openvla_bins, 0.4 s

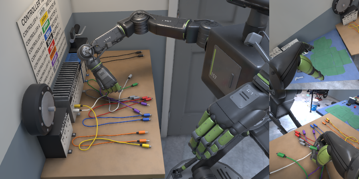R -77 -1 1143, 37 54 76, 49 58 -65, 1, tips 17 35 106, 18 58 109, 7 45 62, -10 44 55, -22 42 50. L 177 101 511, 2 78 63, 96 -18 19, 96, tips 15 12 123, 21 -106 124, 4 -106 125, -13 -107 122, -28 -104 102. Base. Camera 1634, -2 -78 -63

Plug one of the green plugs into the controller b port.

110 130 114 140 41 75 0 128 130 127 128 127 127 128 128 128 128 128 128 128 128 128 128 129 127 128 128 128 255 128 128 128 128 128 128 128 128 128 128 128 128 128 128 128 128 128 128
